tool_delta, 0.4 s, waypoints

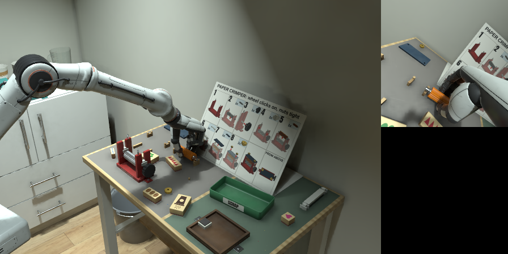R -22 796 1291, 0 100 -1, 74 0 67, 25, tips 21 43 176, 34 89 178, 9 89 178, -14 57 86, -30 57 78. Base. Camera 831, 0 47 88, 100 0 0

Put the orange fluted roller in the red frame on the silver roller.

R510469447500500500485t503534487i497480493m499483493r500501496l500502495
